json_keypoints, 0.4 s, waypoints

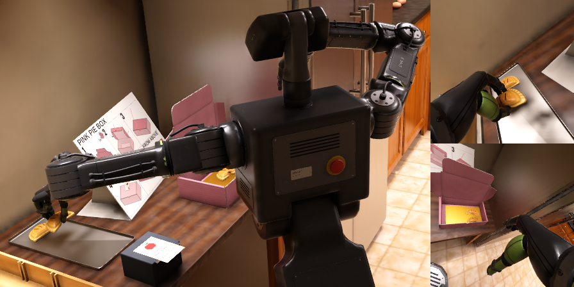R 375 -127 359, 0 0 -100, 100 0 0, 96, tips 15 -12 123, 21 106 124, 4 106 125, -13 107 122, -28 104 102. L 465 590 76, 0 2 -100, -72 -70 -1, 30, tips 15 -22 124, 23 -66 126, 6 -67 125, -10 -41 61, -22 -41 55. Base. Camera -1204 525 992, 88 -23 -41, -29 -95 -9
{"right": {"points": [375.1, -126.9, 479.2, 316.9, -127.0, 359.3, 432.9, -127.0, 359.1], "thumb": [14.9, -12.1, 123.1], "index": [21.1, 105.7, 124.2], "middle": [3.9, 106.3, 125.3], "ring": [-12.5, 106.7, 121.6], "little": [-28.2, 104.4, 102.2]}, "left": {"points": [464.8, 587.7, 196.2, 447.1, 572.9, 75.9, 482.7, 607.4, 76.6], "thumb": [15.0, -21.8, 124.2], "index": [23.2, -66.1, 125.6], "middle": [6.3, -66.5, 124.9], "ring": [-9.9, -41.2, 60.7], "little": [-21.7, -40.5, 55.3]}, "base": [0.0, 0.0, 0.000]}

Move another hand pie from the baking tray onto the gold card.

{"right": {"points": [375.7, -126.4, 479.0, 317.4, -126.5, 359.1, 433.4, -126.6, 358.8], "thumb": [14.9, -12.0, 123.1]}, "left": {"points": [465.8, 587.9, 202.8, 448.7, 573.8, 82.5, 482.4, 606.4, 83.1], "thumb": [15.0, -23.6, 124.1], "index": [23.0, -65.0, 125.2], "middle": [6.3, -65.0, 124.3], "ring": [-9.8, -40.9, 64.2], "little": [-21.0, -39.6, 57.6]}, "base": [0.1, 0.0, 0.000]}
